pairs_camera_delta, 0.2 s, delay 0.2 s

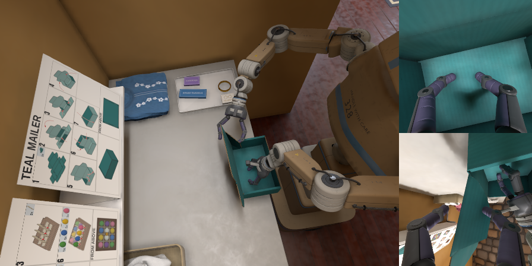R 130 26 1085, -23 97 10, 94 25 -22, 66, tips 0 -41 146, 0 41 147. L 231 190 1146, -31 42 85, 3 -89 45, 37, tips 0 27 146, 0 -27 147. Base. Camera 1942, -9 -45 -89

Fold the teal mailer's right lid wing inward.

R: position x=+20 y=-54 z=+23 rotation rx=+0.0 ry=+0.1 rz=-0.2 grip=-2 index index_x=+0 index_y=-1 index_z=-1 | L: position x=+3 y=+5 z=+12 rotation rx=-0.1 ry=+0.5 rz=-0.3 grip=-1 thumb thumb_x=+0 thumb_y=+3 thumb_z=+2 index index_x=+0 index_y=+5 index_z=+0 | base forward=+0 left=+0 turn_left=+0.0
